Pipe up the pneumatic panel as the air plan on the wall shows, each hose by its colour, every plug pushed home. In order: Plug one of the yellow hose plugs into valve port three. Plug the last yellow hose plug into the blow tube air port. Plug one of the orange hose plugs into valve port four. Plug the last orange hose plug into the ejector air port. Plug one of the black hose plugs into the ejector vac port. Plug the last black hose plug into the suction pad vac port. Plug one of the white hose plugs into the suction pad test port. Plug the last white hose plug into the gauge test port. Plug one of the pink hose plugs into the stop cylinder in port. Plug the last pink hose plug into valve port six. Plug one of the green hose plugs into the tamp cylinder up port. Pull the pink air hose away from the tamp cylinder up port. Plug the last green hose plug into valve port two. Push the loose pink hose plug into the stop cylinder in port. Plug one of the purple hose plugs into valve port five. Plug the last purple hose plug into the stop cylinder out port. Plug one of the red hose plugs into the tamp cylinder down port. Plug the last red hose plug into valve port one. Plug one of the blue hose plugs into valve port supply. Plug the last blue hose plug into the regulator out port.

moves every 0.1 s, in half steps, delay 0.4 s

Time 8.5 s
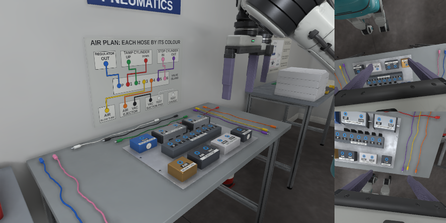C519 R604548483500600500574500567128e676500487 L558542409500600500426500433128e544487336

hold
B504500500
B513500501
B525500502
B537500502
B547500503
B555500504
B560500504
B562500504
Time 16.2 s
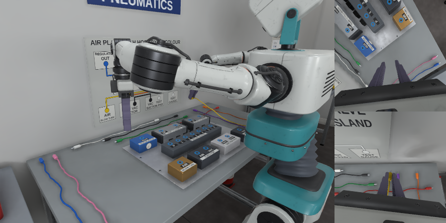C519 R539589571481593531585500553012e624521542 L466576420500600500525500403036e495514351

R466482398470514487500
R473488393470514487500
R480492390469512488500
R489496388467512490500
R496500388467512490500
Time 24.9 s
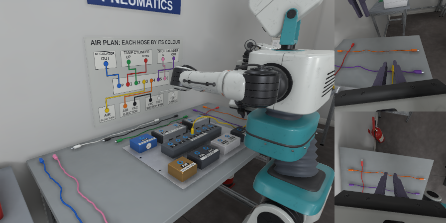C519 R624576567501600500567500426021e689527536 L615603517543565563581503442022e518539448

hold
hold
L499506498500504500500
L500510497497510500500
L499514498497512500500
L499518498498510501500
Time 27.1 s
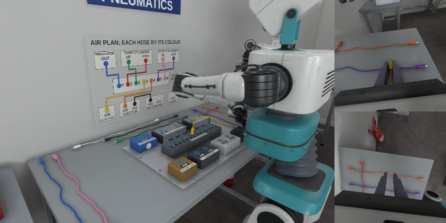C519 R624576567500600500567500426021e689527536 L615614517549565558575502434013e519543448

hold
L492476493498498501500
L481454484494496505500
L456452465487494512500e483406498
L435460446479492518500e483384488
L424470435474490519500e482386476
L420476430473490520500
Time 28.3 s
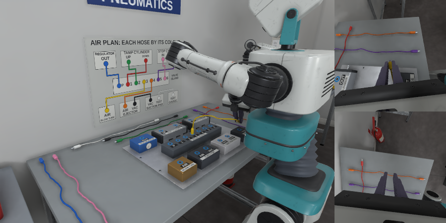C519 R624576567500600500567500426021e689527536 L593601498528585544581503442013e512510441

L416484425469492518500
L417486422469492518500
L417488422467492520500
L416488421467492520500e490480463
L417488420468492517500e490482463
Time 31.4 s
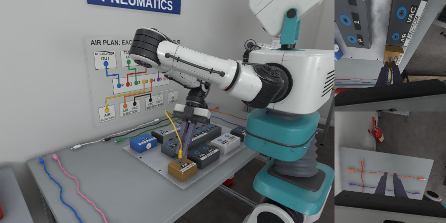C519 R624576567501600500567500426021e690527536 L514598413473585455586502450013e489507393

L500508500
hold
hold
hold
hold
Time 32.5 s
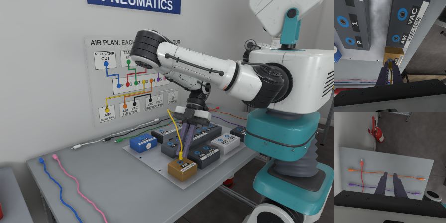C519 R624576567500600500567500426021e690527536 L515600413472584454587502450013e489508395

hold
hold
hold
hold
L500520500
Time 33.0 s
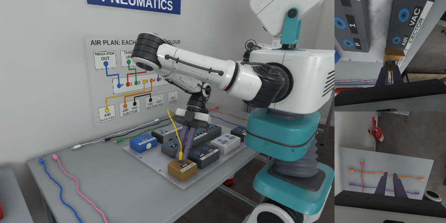C519 R624576567500600500567500426021e690527536 L514603413471583453587502450013e489510397

L500512500
L500504500
L500500500
L500498500
hold
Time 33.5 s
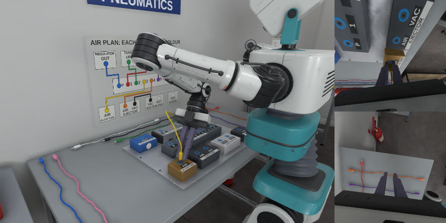C519 R624576567500600500567500426021e690527536 L514603413472584453587501450013e489509397

hold
hold
L500498500
L500496500
L501494502
L500494500
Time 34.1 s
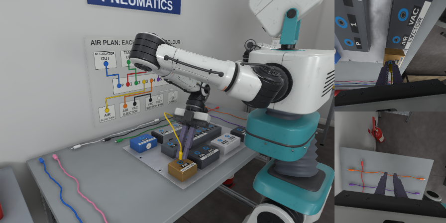C519 R624576567500600500567500426021e690527536 L514602413473585455587501450013e488509394

L500494500
L500496500
hold
hold
L494476505502498499500
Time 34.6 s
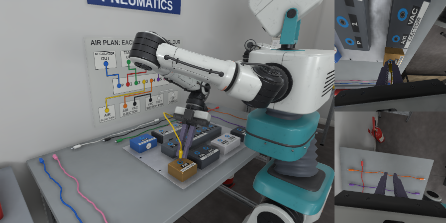C519 R624576567500600500567500426021e690527536 L515601413473585455587501450013e489508393

L486454511506494498500
L470456523514488492500
L452468533520482490500e504496422
L443480538524478489500e505508426
L443490538527480490500e504516432
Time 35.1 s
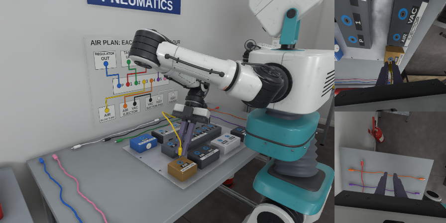C519 R624576567500600500567500426021e690527536 L513595414475587457588502452013e489506388

L444496532527480490500
L444500529527480492500
L443504528528482494500
L442506526529482496500
L442508523531482494500
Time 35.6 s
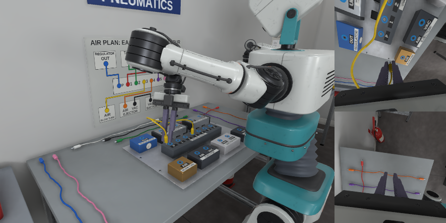C519 R624576567500600500567500426021e690527536 L498590424492597475595500470013e490509368

L441510522531482494500
L438512521530482497500
L437514522530482497500
L436518521532482499500
L437520520532482499500
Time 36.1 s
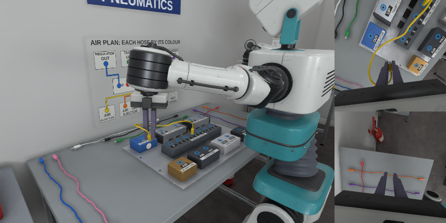C519 R624576567500600500567500426021e690527536 L482592431501600502599499487013e492517355

L443520518531482502500
L448520514530480503500
L454518512530480503500
L461516512531482504500
L468516507532482506500
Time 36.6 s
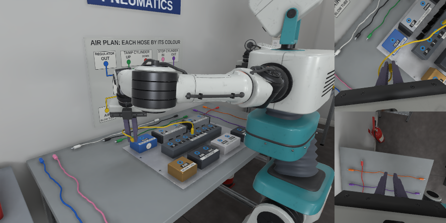C519 R624576567500600500567500426021e690527536 L465597436500595531600498504013e496524347

L471518504532480506500
L472518503530480507500
L477518502530480507500
L477520500529480508500
L479524498526482508500
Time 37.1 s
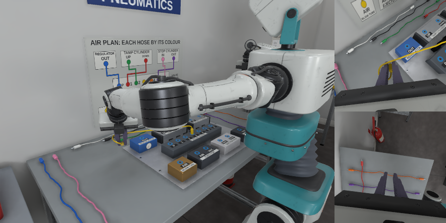C519 R624576567500600500567500426021e690527536 L455602439489582557598498522013e501530338

L484530499523484508500
L488536497518488507500
L489532496510492503500
L492524496
L493514498
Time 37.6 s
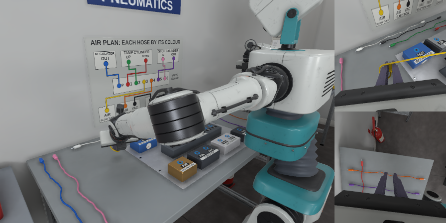C519 R624576567500600500567500426021e690527536 L451608440473564572593499537013e505533334

L493508498499500498523
L493504498
L493500498502498499500
hold
hold
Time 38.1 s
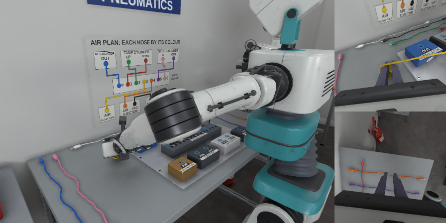C519 R624576567500600500567500426021e690527536 L450614440470561573592499539013e503533336

hold
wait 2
L499474498498504497490
L496452495492508496500
L497450492484514495489
L497460490476520495500
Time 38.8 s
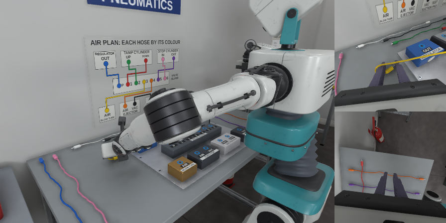C519 R624576567500600500567500426021e690527536 L450614440469560574592499540035e503533336

L496472488472524496500
L497480490470526497500
L500484490472524499500
L500486490471522502500
L500490490470522503500
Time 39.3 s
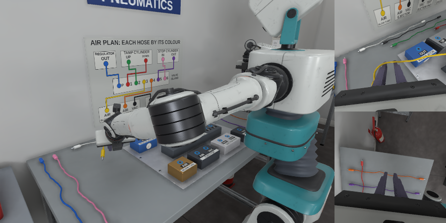C519 R624576567500600500567500426021e690527536 L449604437480571567596501528024e504532335

L501492492469522506500
L504492495470520507500
L504494495472520509500
L505496496470520510500
L505498496470520510500
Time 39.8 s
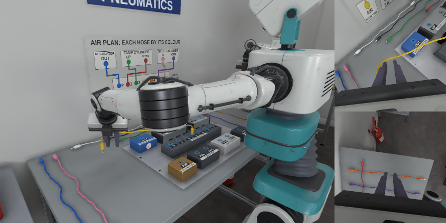C519 R624576567500600500567500426021e690527536 L449600434492587548600506505024e497528343

L503500498471520512500
L502500499472520513500
L503500500474520515500
L501500502474522515500
L500500500475522516500
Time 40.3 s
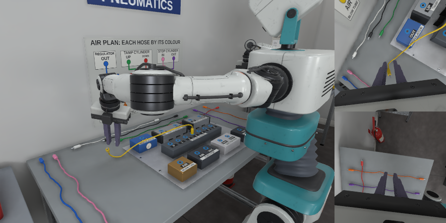C519 R624576567501600500567500426021e690527536 L449599433491597524597514482024e492524353

L502502499476522515500
L503504500478522517500
L501506502478522517500
L501510502478522517500
L503518500482520516500
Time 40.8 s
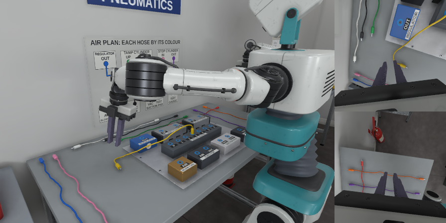C519 R624576567501600500567500426021e690527536 L450599433479598502589520459024e489520362

L502524499488514511500
L500526500495508506500
L500520500
L500510500500500500500
hold
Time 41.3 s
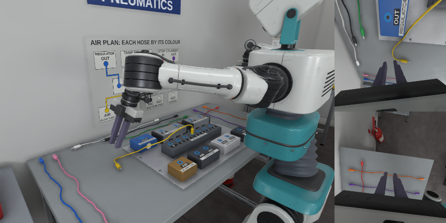C519 R624576567501600500567500426021e690527536 L450602433463592490575523438024e487520369

hold
hold
L500500500499494498500
L502500499496490498500
L500498497494488499500
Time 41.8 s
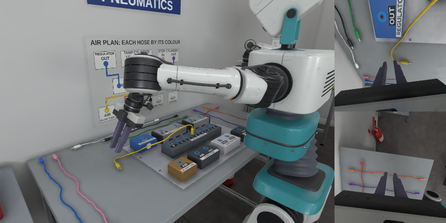C519 R624576567500600500567500426021e690527536 L450605433461591489573523436024e487521370

L502496496496486498500
L502496496496484498500
L502496493496484498500
L503496490496482498500
L505494486495480496500
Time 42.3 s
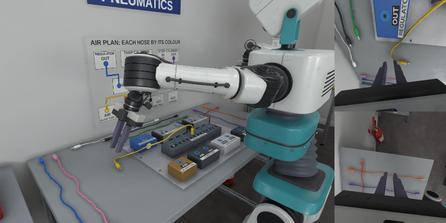C519 R624576567500600500567500426021e690527536 L451605433464592483579520442024e487520374

L505490484495476496500
L506488481493472498500
L507488480492470496500
L509490478491468494500
L507490480491466494500
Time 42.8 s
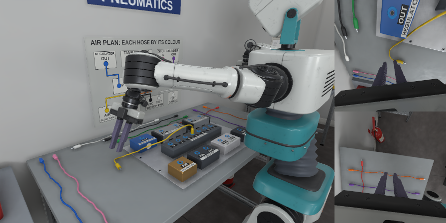C519 R624576567500600500567500426021e690527536 L452603429471591472589516458024e486520378

L507492482491466494500
L506494485491466494500
L506496488491466494500
L506498488491466494500
L504498489491466494500
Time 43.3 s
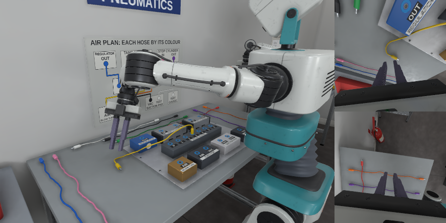C519 R624576567500600500567500426021e690527536 L454600424486590458599509487024e486520383

L504500492491466494500
L504504492491466494500
L504512492491468494500
L504520492492472493500
L501526494495482496500
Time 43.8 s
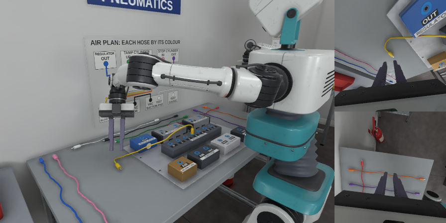C519 R624576567500600500567500426021e690527536 L455600421507586449598504519024e486523392

L499528498497492500500
L500520500
L500510500500500500500
hold
hold
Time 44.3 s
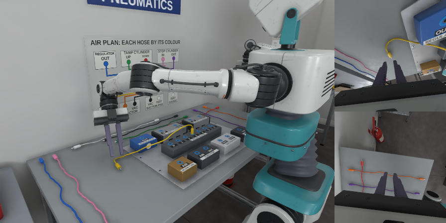C519 R624576567500600500567500426021e690527536 L456605419522582447592501540024e486529399

hold
L499512498
L499526498
L502530499
L500524500
L500520500
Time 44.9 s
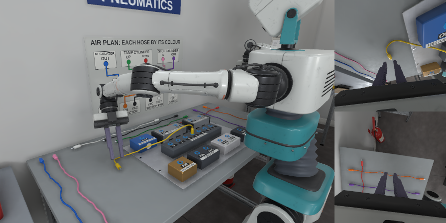C519 R624576567500600500567500426021e690527536 L456607419522582447592501540024e486530399

L500516500
L498512501
L498508501
L500504500
hold
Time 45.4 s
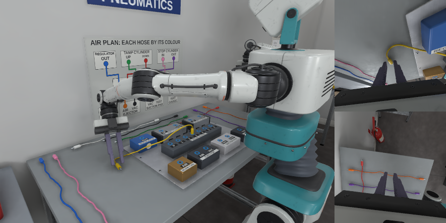C519 R624576567500600500567500426021e690527536 L456614419522582447592501540024e487534401

hold
L500500500500500500476
hold
hold
hold
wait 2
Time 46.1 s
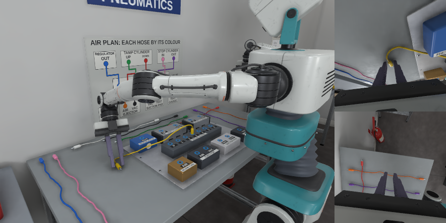C519 R624576567500600500567500426021e690527536 L456615419522582447592501540024e487534401

hold
hold
L502476499504504502500
L503454498507510502500
L508450494514516505500
L512458493518522504500
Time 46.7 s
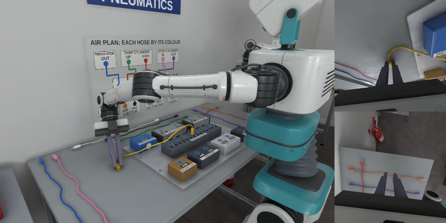C519 R624576567500600500567500426021e690527536 L456615419522582447592501540012e487534401

L515464494521526504500e501462422
L516470495521528504500e507468422
L520474493521528502500
L520478493523526500500
L521480492523526500500
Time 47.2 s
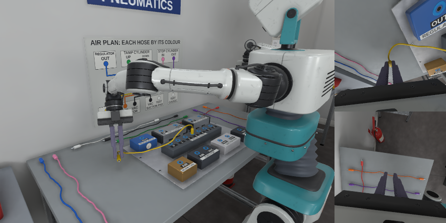C519 R624576567501600500567500426021e690527536 L458604418509589456597501523012e485523383

L524478492523526500500
L527478492522526499500
L530480493522526496500
L531482492524526495500
L536482491524526495500
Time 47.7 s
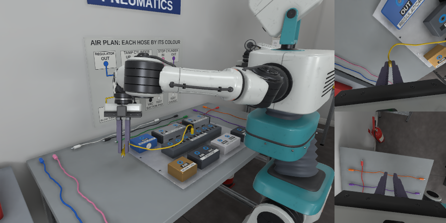C519 R624576567500600500567500426021e690527536 L464597416498597476600502497012e489521361

L538482491524526495500
L541484492524526492500
L544484492523524490500
L547486492522524489500
L548488494523524488500
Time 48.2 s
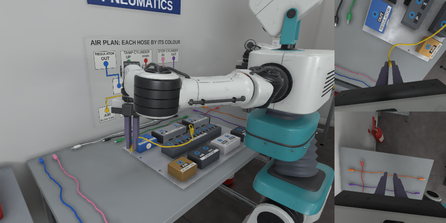C519 R624576567500600500567500426021e690527536 L473592413497600499596502472012e498526342

L548490494522524486500
L549490496522526486500
L549492498521526484500
L546494498521524484500e524524485
L543498498518524484500
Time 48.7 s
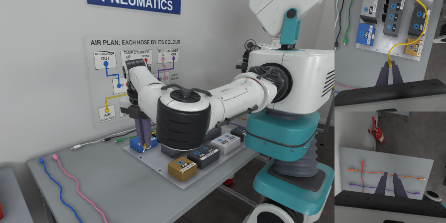C519 R624576567500600500567500426021e690527536 L485588411508598519588502453012e507532331

L542498499518526484500
L540500500517526482500
L534502499516526481500
L530502500516528481500
L527504502513528480500
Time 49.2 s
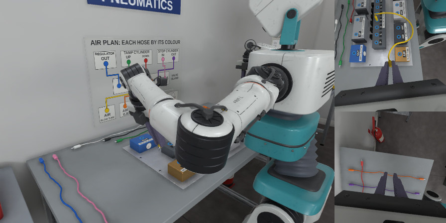C519 R624576567500600500567500426021e690527536 L499586411530589534572502431012e516539324

L524504502511526482500
L524506502511526482500
L521508502510528480500
L518510501508528481500
L517516502507528480500
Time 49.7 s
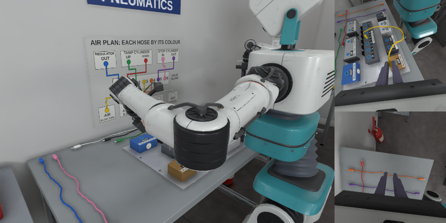C519 R624576567500600500567500426021e690527536 L507587411555576534552501415012e513537326

L514524502506526481500
L512530503505522484500
L508532501503514490500
L503530500
L500520500
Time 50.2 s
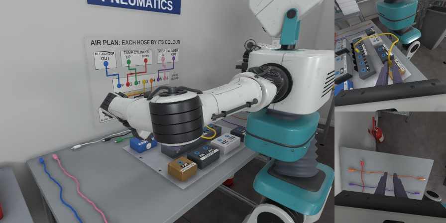C519 R624576567500600500567500426021e690527536 L512591412576561522528500404012e502531337

L500510500
hold
hold
hold
L502504499
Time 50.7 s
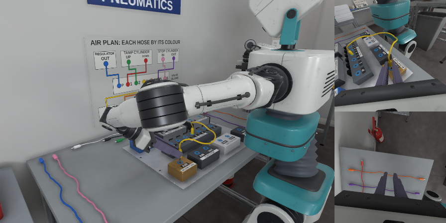C519 R624576567500600500567500426021e689527536 L513598412580557518522501402012e498530342

L500510497
L500512497
L500512500
L500512500
L500510500
hold
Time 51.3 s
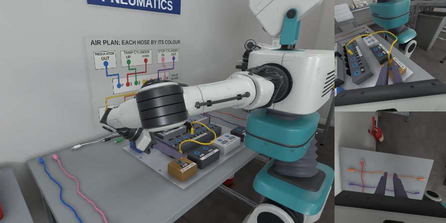C519 R624576567500600500567500426021e689527536 L513599411580557518522501402012e498530342

hold
L500514500
L500524500
L500526500
L499532498
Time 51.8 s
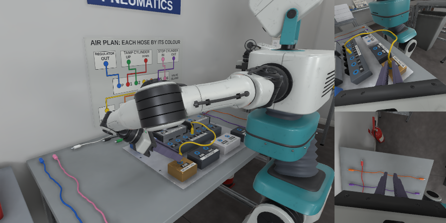C519 R624576567500600500567500426021e689527536 L514601412580557518522501402012e498531343

L499526498
L497528500e502510499
Re500500500
Le505504496
hold
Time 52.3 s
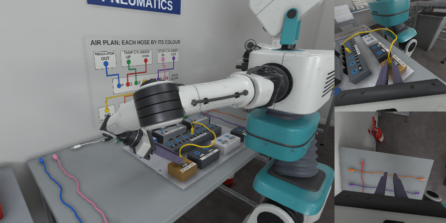C519 R624576567500600500567500426021e690527536 L514603412582555518521501402012e496531345

hold
L497516500
L497506500
L497502500
L497498500501500504515
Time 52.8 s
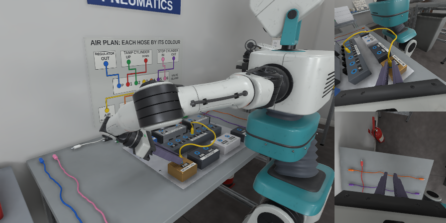C519 R624576567500600500567500426021e689527536 L514603412582554518521501402012e496532345

L497496500
hold
hold
hold
hold
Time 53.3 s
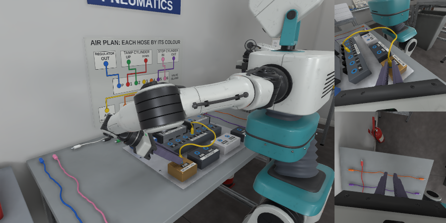C519 R624576567500600500567500426021e689527536 L514603412580557518522501402012e497532343

hold
hold
R497502502502494499514 L479486496
R492506506503488498500 L456470491498498501500
R483510510505484494500 L443462490496490511500
R472512516508480491500 L440460493494480519500
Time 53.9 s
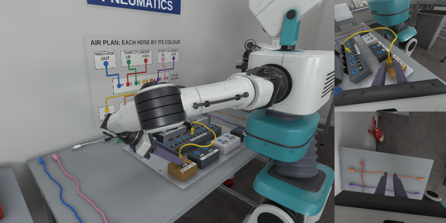C519 R624576567500600500567500426021e689527536 L513603412580557518522501402027e498532343

R460516523511474492500 L445464496492476523500
R448520531516472491500e451488522 L454470502491476524509
R440522537517470490500e442490523 L459474506491476524500
R437520540517470490500 L460478507490476523500
R437524540518468491500 L463478510488474521500
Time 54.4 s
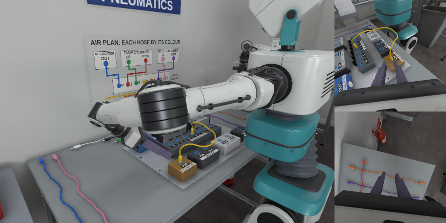C519 R619578570505600505577500437035e682527539 L500594410571566525532501405027e501531338

R437524540520468493500 L464478512489472518500
R436524541519468496500 L465478514488472517500
R436522541519468496500 L464478515486474518500
R438524541520468497500 L462478519486474518500
R441524542519468498500 L460480520485472516500
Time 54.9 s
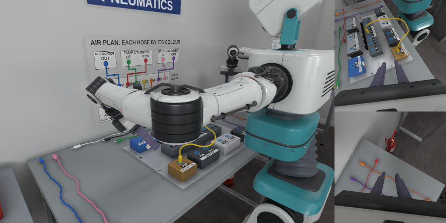C519 R602584580511597523592499462035e666526545 L489587412548582532554501416036e506532333

R447522540517468500500 L457480520484472515500
R452520536518468501500 L456480518482472513500
R458520531520468503500 L458482514482472513500
R465520526520468503500 L461486512481474514500
R471516524518468504500 L470490510478474514500
